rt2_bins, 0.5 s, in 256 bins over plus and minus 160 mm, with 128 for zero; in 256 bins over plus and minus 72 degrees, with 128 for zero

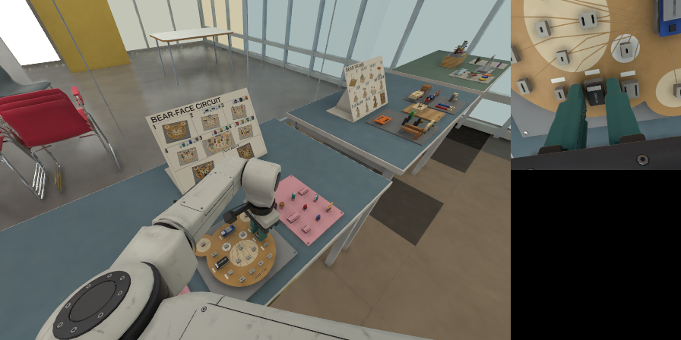R 748 -68 41, 0 3 -100, 100 0 0, 23. Base. Camera 507 143 584, 57 -47 -67, -63 -78 0

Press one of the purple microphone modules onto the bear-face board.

0 129 129 135 128 128 128 177 128 128 128
